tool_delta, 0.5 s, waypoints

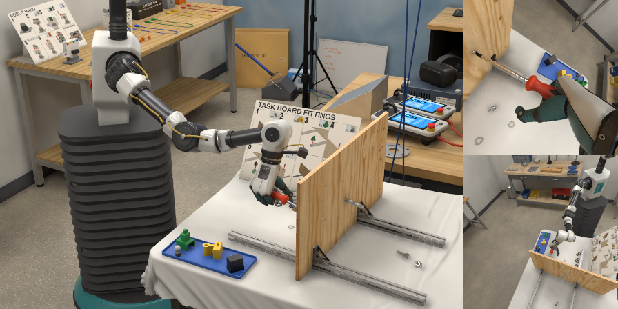R 94 982 1669, 22 94 26, -60 34 -73, 1, tips 53 16 119, 18 28 75, 5 35 69, -10 37 65, -24 37 53. Base. Camera 1853, -1 44 90, 100 3 0

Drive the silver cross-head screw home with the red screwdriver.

R503483497535500510501t500500500i500499500m501501496r502500489l502501500 B500500500
